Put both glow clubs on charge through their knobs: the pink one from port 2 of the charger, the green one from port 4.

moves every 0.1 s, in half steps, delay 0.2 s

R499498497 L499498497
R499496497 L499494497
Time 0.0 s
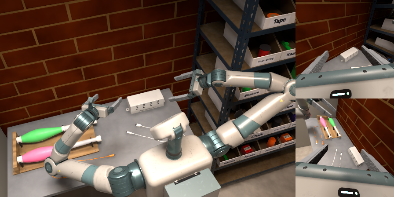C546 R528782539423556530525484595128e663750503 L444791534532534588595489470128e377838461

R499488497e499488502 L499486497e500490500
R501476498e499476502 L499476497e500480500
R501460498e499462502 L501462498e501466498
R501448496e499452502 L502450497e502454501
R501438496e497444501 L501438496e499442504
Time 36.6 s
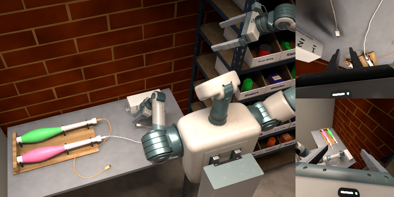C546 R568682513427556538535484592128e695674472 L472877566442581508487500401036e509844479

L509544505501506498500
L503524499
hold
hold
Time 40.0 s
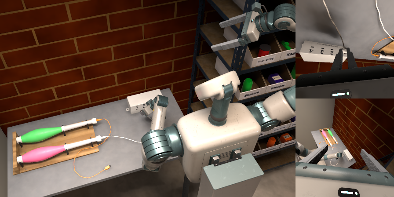C546 R568682513426556538535484592128e695674472 L486870576460581542427500431016e500848470

L516536543501548498500
L514550551501546498500
L506560556501538498500
L500564555501528498500
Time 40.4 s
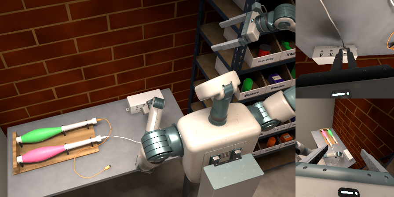C546 R568682513426556538535484592128e695674472 L490874583473581552411500455016e491848469

L495552543501516498500
L494538528
L495520513
hold
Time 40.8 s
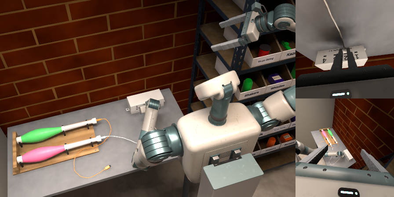C546 R568682513427556538535484592128e695674472 L490884592482581556405500469016e486846471

hold
hold
hold
L497500505
L494500511502500501500
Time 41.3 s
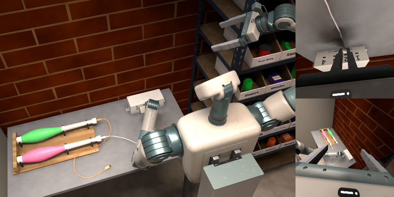C546 R568682513426556538535484592128e695674472 L489886593482581556405501469016e486845472

L492500514
L493498512
L495496513
L495496513
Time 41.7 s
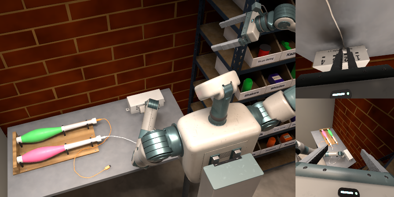C546 R568682513427556538535484592128e695674472 L489887594482581556405500469016e486845474

L493498517
L492498519
L490498522
L489498524
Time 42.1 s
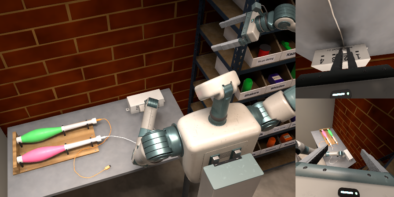C546 R568682513427556538535484592128e695674472 L488886597482581556405500469016e486844476

L489500524
hold
L494500511
L495500504
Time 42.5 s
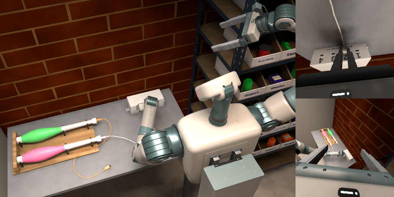C546 R568682513426556538535484592128e695674472 L488886598482582555405500469016e486842478

L497500501
L499498497
L500498496
hold
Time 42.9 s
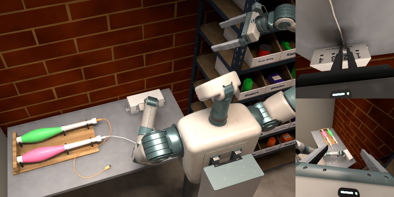C546 R568682513427556538535484592128e695674472 L488886598482581556405500469016e486843478

hold
hold
hold
hold
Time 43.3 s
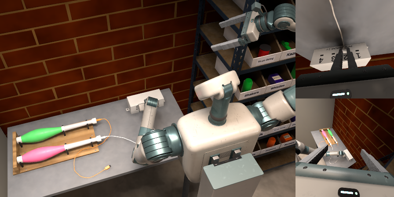C546 R568682513427556538535484592128e695674472 L488886598482581556405500469016e486843477

hold
L499498497500500500520
hold
hold
hold
